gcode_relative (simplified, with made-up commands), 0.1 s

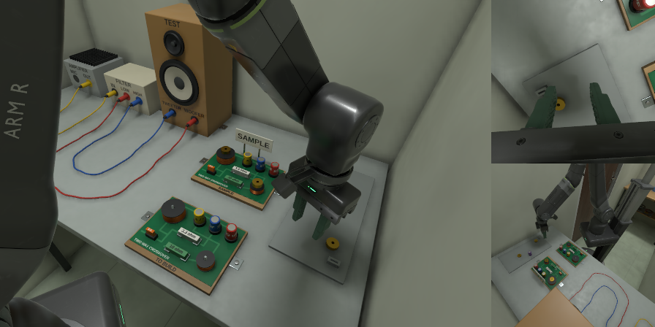R 511 21 902, -1 1 -100, -14 99 1, 40. Base. Camera 243 -175 1310, 40 64 -66, 87 -50 5

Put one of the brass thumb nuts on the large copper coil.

G91 G1 X15.6 Y-5.8 Z-4.7 A0.2 B0.1 C-0.7 S40.4
